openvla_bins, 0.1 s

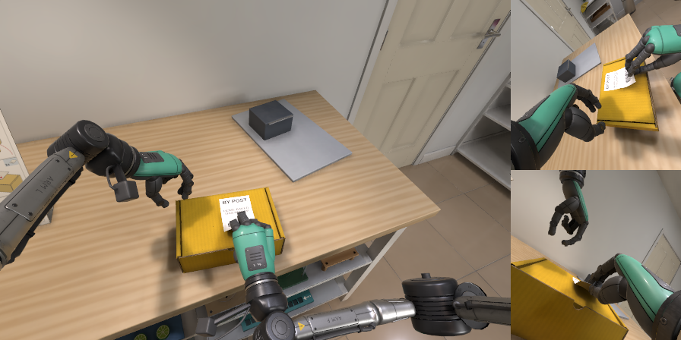R -37 124 578, -20 -17 97, -11 -98 -19, 0, tips 15 40 124, 23 52 125, 6 52 125, -10 43 56, -22 42 51. L -176 59 569, -3 69 72, -74 47 -48, 27, tips 15 -26 124, 24 -68 125, 6 -68 125, -10 -40 66, -22 -39 60. Base. Camera 614, 3 -70 -72

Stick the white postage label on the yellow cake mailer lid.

128 128 128 128 128 128 0 128 128 128 128 128 128 128 128 128 128 128 128 128 128 128 128 128 128 128 128 128 71 128 128 128 128 128 128 128 128 128 128 128 128 128 128 128 128 128 128
